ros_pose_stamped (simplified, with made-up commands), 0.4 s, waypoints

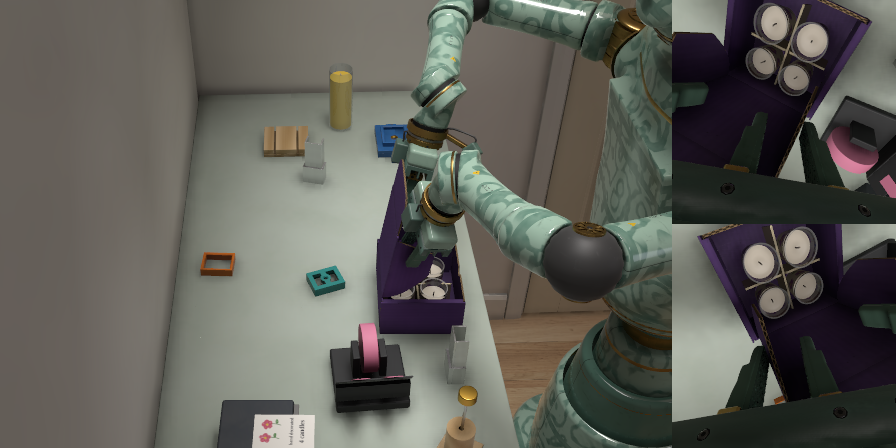R 493 -57 179, 26 27 -93, 10 95 30, 32. L 493 55 179, 26 -28 -93, -6 95 -30, 33. Base. Camera 686 1130 1170, -5 -76 -65, -100 6 0
right_pose: {position: {x: 0.4925, y: -0.0568, z: 0.1790}, orientation: {x: 0.069, y: 0.980, z: 0.145, w: 0.121}}
right_gripper: {position: 0.0323}
left_pose: {position: {x: 0.4933, y: 0.0552, z: 0.1788}, orientation: {x: -0.049, y: 0.980, z: -0.147, w: 0.123}}
left_gripper: {position: 0.0332}
base: {forward: 0.0000, left: 0.0000, turn_left: 0.000}

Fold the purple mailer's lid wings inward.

right_pose: {position: {x: 0.4909, y: -0.0673, z: 0.1813}, orientation: {x: 0.066, y: 0.979, z: 0.136, w: 0.140}}
right_gripper: {position: 0.0318}
left_pose: {position: {x: 0.4927, y: 0.0609, z: 0.1764}, orientation: {x: 0.002, y: 0.980, z: -0.135, w: 0.147}}
left_gripper: {position: 0.0330}
base: {forward: 0.0001, left: 0.0000, turn_left: 0.000}
